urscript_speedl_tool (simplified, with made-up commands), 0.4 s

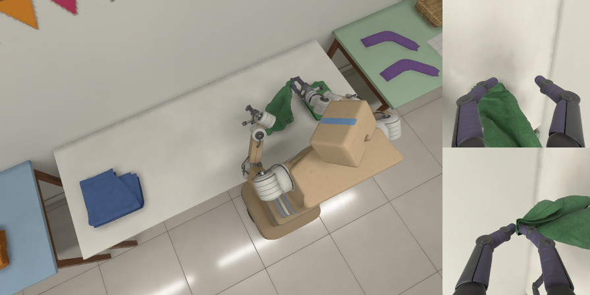R 340 1161 757, -39 42 82, 15 91 -39, 0, tips 0 -7 147, 0 8 148. L 129 1305 631, -23 85 48, -37 -53 76, 66, tips 0 41 146, 0 -41 147. Base. Camera 1512, -2 94 33, 100 2 0

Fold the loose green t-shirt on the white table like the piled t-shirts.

right: speedl(in_tool([0.001, -0.037, -0.016, 0.09, 0.00, -0.01]), a=5)
right: rq_move(255)
right: set_thumb([0.000, 0.000, 0.000])
right: set_index([0.000, 0.000, 0.000])
left: speedl(in_tool([0.000, 0.000, 0.000, 0.00, 0.00, 0.00]), a=5)
left: rq_move(122)
left: set_thumb([0.000, 0.000, 0.000])
left: set_index([0.000, 0.000, 0.000])
set_base([0.000, 0.000, 0.000])
